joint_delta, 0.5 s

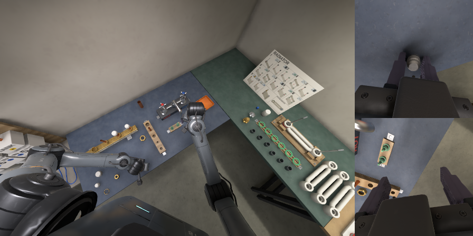R joints 19 -9 -37 84 17 -106 22, 462 33 231, 0 0 -100, 0 -100 0, 94. L joints -1 53 -72 107 -22 -54 116, 121 233 15, 0 1 -100, 33 -95 0, 30. Torso joints 637. Base. Head 22 69. Camera 212 21 944, 34 14 -93, 37 -93 0

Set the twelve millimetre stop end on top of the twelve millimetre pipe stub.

R500499500499500500500500 L495517510525487496513470 B500500500 E501500
